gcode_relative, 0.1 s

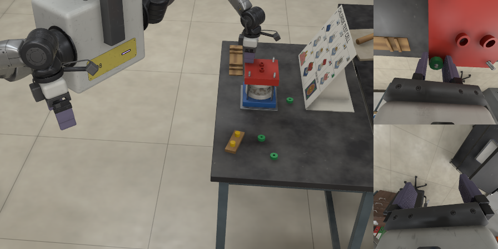R 334 -382 1310, 13 6 -99, 92 -37 10, 94. L 195 622 961, 0 0 -100, 49 -87 0, 33. Base. Camera 1253 -976 2088, -52 60 -61, 75 66 0

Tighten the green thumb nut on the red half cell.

T2 G91 G1 X-0.5 Y-0.1 Z-0.1 A-0.1 B-0.4 C12.1 S33.4
